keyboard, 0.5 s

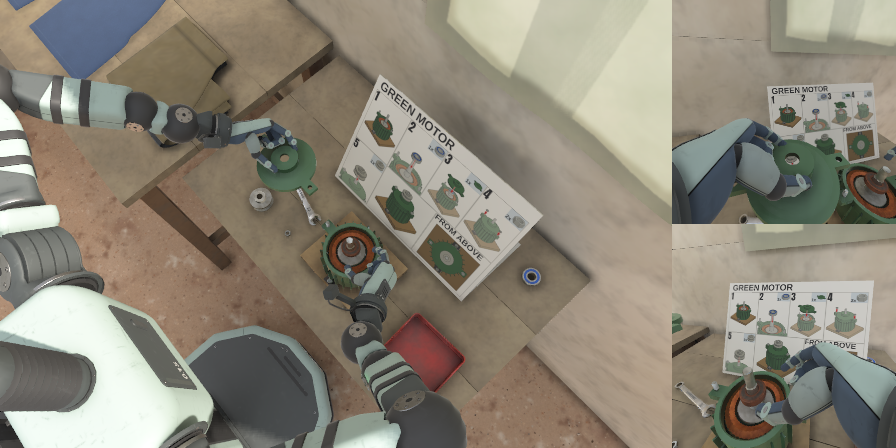R -24 968 275, -43 64 64, 83 0 55, 34, tips 13 7 104, 13 71 105, 5 37 62, -8 34 56. L -174 888 465, 58 64 -51, -65 -1 -76, 30, tips 14 -10 105, 12 -68 105, 5 -38 53, -9 -36 47. Base. Camera 1136, -7 94 34, 100 8 0

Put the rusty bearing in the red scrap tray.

R> a19 f32 w34 x1 thumb 0 2 0 index 0 -1 0 L> x14 thumb 0 0 1 index 1 0 -1
